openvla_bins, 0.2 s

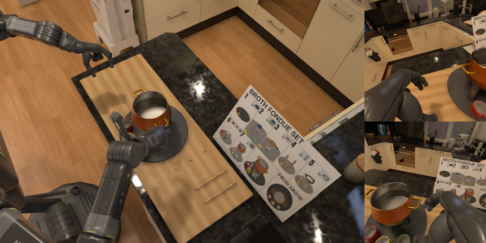R -107 49 971, -23 9 97, 89 -39 25, 62, tips 15 8 124, 24 85 125, 6 86 125, -10 40 66, -21 39 60. L -316 -206 1145, 27 76 59, -76 55 -35, 62, tips 15 -9 124, 24 -85 125, 6 -85 125, -10 -40 66, -21 -39 59. Base. Camera 1074, 0 -54 -84

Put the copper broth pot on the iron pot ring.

117 149 119 131 132 136 165 128 128 128 128 128 128 128 128 128 128 128 128 128 128 128 94 111 140 121 130 119 165 128 128 128 128 128 128 128 128 128 128 128 128 128 128 128 128 128 128
